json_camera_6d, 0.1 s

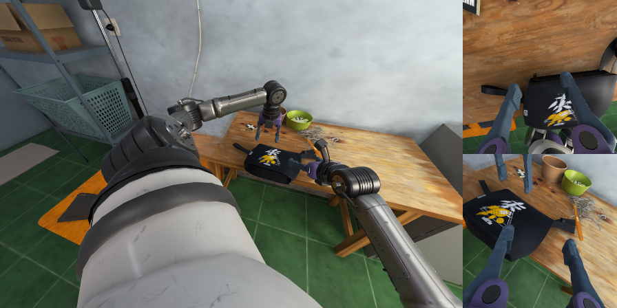R 270 30 561, -5 -17 98, 100 -5 5, 88. L 162 -75 702, 5 68 73, 97 15 -21, 72. Camera 505, 0 -73 -69
{"right": {"position": [0.270, 0.030, 0.561], "rotation": [-0.040, -0.984, -0.174, 0.998, -0.048, 0.046], "gripper": 0.088}, "left": {"position": [0.162, -0.075, 0.702], "rotation": [0.249, -0.718, 0.650, 0.967, 0.147, -0.208], "gripper": 0.072}}

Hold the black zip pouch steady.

{"right": {"position": [0.259, 0.025, 0.576], "rotation": [-0.043, -0.983, -0.179, 0.997, -0.053, 0.054], "gripper": 0.088}, "left": {"position": [0.165, -0.086, 0.719], "rotation": [0.412, -0.664, 0.624, 0.911, 0.279, -0.305], "gripper": 0.072}}
